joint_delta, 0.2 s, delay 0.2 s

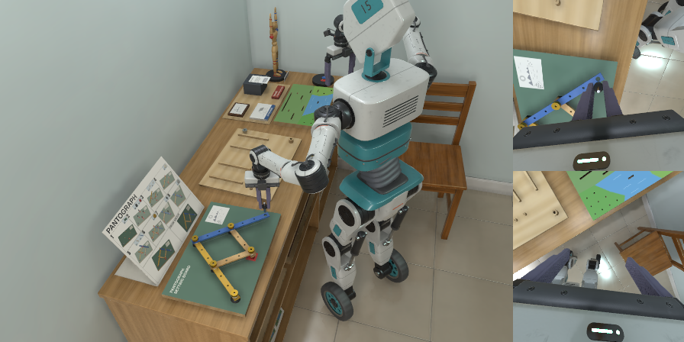R joints 108 37 -88 105 -72 99 -111, 417 -143 331, 0 0 -100, 0 -100 0, 128. L joints 85 135 -108 136 -103 72 -33, 130 484 115, 0 0 -100, -57 -82 0, 20. Torso joints 392. Base. Camera -909 1078 1344, 66 -36 -66, -54 -84 -8

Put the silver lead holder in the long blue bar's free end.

L500488481495486486510494 B500500500
